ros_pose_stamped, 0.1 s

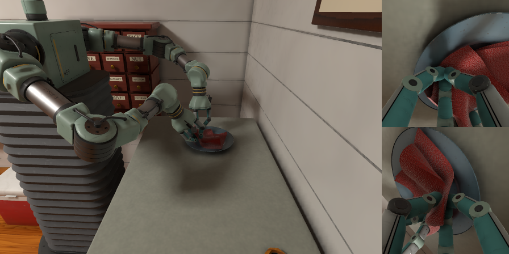R 580 -50 50, 48 30 -83, -87 7 -48, 0, tips 0 -13 147, 5 2 147, -5 4 147. L 596 51 36, 6 -21 -98, 100 0 6, 0, tips 0 5 148, 5 -4 148, -5 -4 149. Camera 584 -812 500, -3 88 -47, 100 4 1
right_pose: {position: {x: 0.5795, y: -0.0496, z: 0.0496}, orientation: {x: -0.677, y: 0.674, z: -0.066, w: 0.288}}
right_gripper: {position: 0.0003}
right_thumb: {thumb_x: 0.0000, thumb_y: -0.0133, thumb_z: 0.1465}
right_index: {index_x: 0.0047, index_y: 0.0022, index_z: 0.1468}
right_middle: {middle_x: -0.0046, middle_y: 0.0039, middle_z: 0.1473}
left_pose: {position: {x: 0.5961, y: 0.0515, z: 0.0360}, orientation: {x: 0.704, y: 0.702, z: -0.051, w: 0.095}}
left_gripper: {position: 0.0000}
left_thumb: {thumb_x: 0.0000, thumb_y: 0.0047, thumb_z: 0.1479}
left_index: {index_x: 0.0047, index_y: -0.0039, index_z: 0.1484}
left_middle: {middle_x: -0.0053, middle_y: -0.0036, middle_z: 0.1486}

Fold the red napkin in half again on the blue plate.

right_pose: {position: {x: 0.5794, y: -0.0497, z: 0.0498}, orientation: {x: -0.677, y: 0.674, z: -0.066, w: 0.288}}
right_gripper: {position: 0.0374}
right_thumb: {thumb_x: 0.0000, thumb_y: 0.0150, thumb_z: 0.1283}
right_index: {index_x: -0.0287, index_y: -0.0167, index_z: 0.1148}
right_middle: {middle_x: 0.0288, middle_y: -0.0169, middle_z: 0.1149}
left_pose: {position: {x: 0.6077, y: 0.0499, z: 0.0345}, orientation: {x: 0.702, y: 0.704, z: -0.050, w: 0.096}}
left_gripper: {position: 0.0496}
left_thumb: {thumb_x: 0.0000, thumb_y: -0.0259, thumb_z: 0.1260}
left_index: {index_x: -0.0311, index_y: 0.0182, index_z: 0.1135}
left_middle: {middle_x: 0.0316, middle_y: 0.0184, middle_z: 0.1136}
